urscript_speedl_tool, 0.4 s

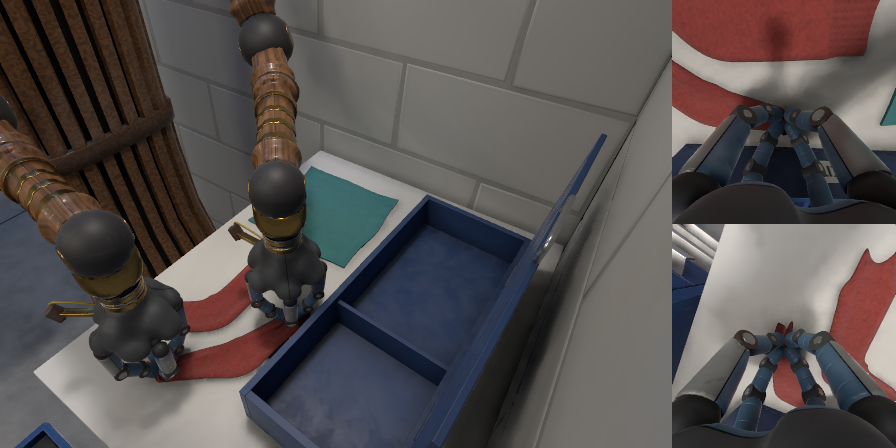R -282 647 354, 0 100 0, 69 0 72, 6, tips 0 -13 179, 13 0 179, 0 13 179, -12 0 179. L -75 646 458, 0 100 -1, -18 1 98, 6, tips 0 14 180, 16 0 179, 2 -11 180, -14 1 180. Base. Camera 667, 1 68 73, 100 -1 0

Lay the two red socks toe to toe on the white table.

speedl(in_tool([-0.004, 0.004, -0.034, 0.00, 0.00, 0.00]), a=5) # right
rq_move(255) # right
set_thumb([0.000, 0.020, -0.017]) # right
set_index([-0.027, 0.000, -0.026]) # right
set_middle([0.001, -0.028, -0.028]) # right
set_ring([0.028, 0.001, -0.026]) # right
speedl(in_tool([0.005, -0.001, -0.034, 0.00, 0.00, 0.00]), a=5) # left
rq_move(255) # left
set_thumb([0.000, -0.054, -0.038]) # left
set_index([-0.072, 0.002, -0.055]) # left
set_middle([-0.001, 0.066, -0.058]) # left
set_ring([0.065, -0.001, -0.056]) # left
set_base([0.000, 0.000, 0.000])
